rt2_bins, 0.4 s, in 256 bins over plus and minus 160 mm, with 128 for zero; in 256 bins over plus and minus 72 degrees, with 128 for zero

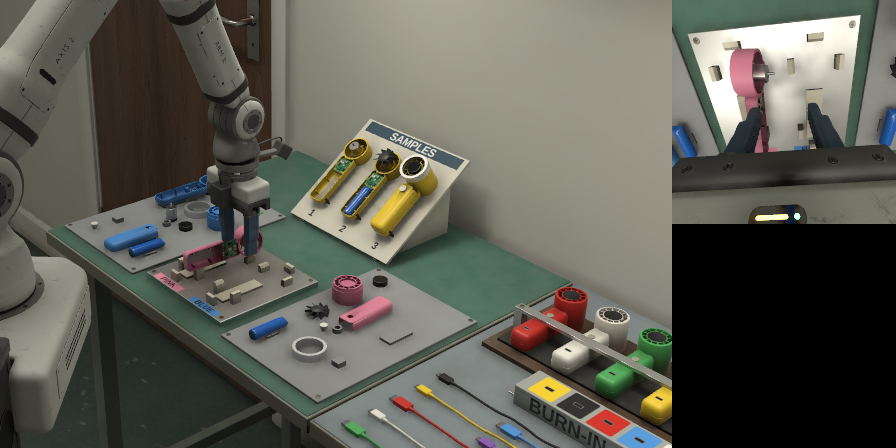R 412 -316 73, 1 0 -100, -75 -66 0, 52. Base. Camera -1230 -451 942, 89 -1 -45, 0 -100 2

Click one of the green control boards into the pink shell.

0 130 129 129 128 128 128 135 128 128 128
